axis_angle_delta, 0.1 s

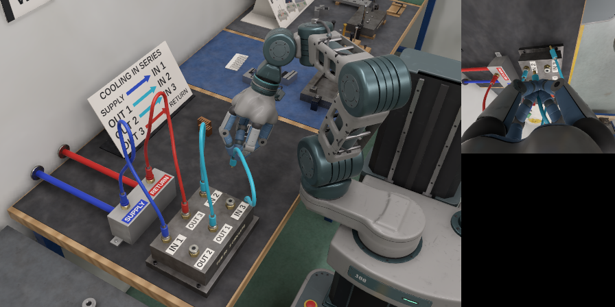R 106 -367 1059, 38 -16 -91, 76 62 21, 2, tips 0 -7 159, 10 0 160, 0 14 157, -14 0 157. Base. Camera 836 32 1833, -63 -36 -69, -50 87 0

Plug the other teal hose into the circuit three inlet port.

position: 2.1 0.4 -1.6; rotation: 0.31 -0.67 0.67 7.5; gripper: 0.0; thumb: 0.0 1.9 -1.2; index: -3.0 0.0 -2.0; middle: 0.0 -2.2 -1.4; ring: 2.2 0.0 -1.3
base: 0.0 0.0 0.0
